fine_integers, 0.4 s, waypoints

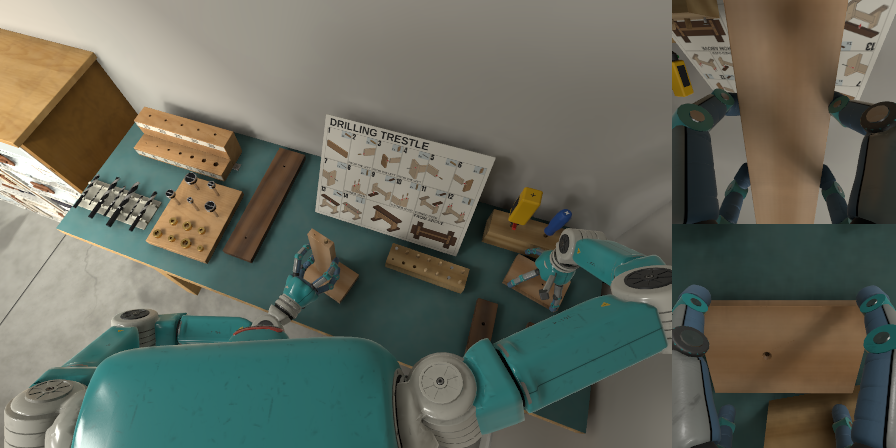R 316 -635 38, -1 0 -100, 99 13 -1, 126, tips 0 -77 121, 76 0 121, 0 75 122, -76 0 121. L 368 -94 140, 78 -62 0, 44 57 -70, 79, tips 0 48 123, 45 0 122, 0 -45 122, -48 0 123. Base. Camera 28 -166 1025, 44 4 -90, -4 -100 -7
31638,-63484,3805,-20630,-23591,81,12610,0,-7651,12140,7589,0,12113,0,7523,12154,-7603,0,12142,36752,-9401,14022,-836,16888,-11098,7907,0,4751,12261,4504,0,12235,0,-4496,12241,-4776,0,12254,0,0,0

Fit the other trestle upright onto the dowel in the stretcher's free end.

31656,-63544,1549,-20774,-23578,113,12610,0,-7575,12130,7625,0,12097,0,7941,11994,-7639,0,12126,36778,-9434,14036,-824,16894,-11086,6404,0,744,10960,-1490,-800,8339,700,1494,8445,524,-500,9654,3,2,-6
